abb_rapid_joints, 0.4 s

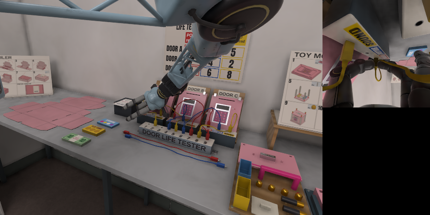R joints -6 86 60 83 -30 25 -157, 548 675 70, -29 68 -67, -93 -37 2, 5, tips 0 -16 157, 30 107 170, 0 13 159, -30 107 170. Torso joints 589. Base. Camera 375 -188 402, 27 90 -34, 96 -27 5
MoveAbsJ [-5.6,86.3,59.7,83.2,-29.8,25.3,-156.6], vmax, fine, tool0;
g_MoveTo 5.3;
Set_thumb [0.0,-16.0,157.0];
Set_index [30.3,107.2,169.7];
Set_middle [0.0,12.6,159.5];
Set_ring [-30.3,106.7,170.2];
Set_torso [588.5];
Set_base [0.0,0.0,0.0];

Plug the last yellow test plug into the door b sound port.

MoveAbsJ [-9.0,82.1,56.2,83.3,-32.1,25.4,-150.4], vmax, fine, tool0;
g_MoveTo 20.9;
Set_thumb [0.0,-23.4,158.4];
Set_index [30.3,124.5,156.5];
Set_middle [0.0,20.5,160.3];
Set_ring [-30.3,124.7,156.4];
Set_torso [590.1];
Set_base [-0.1,0.1,0.0];
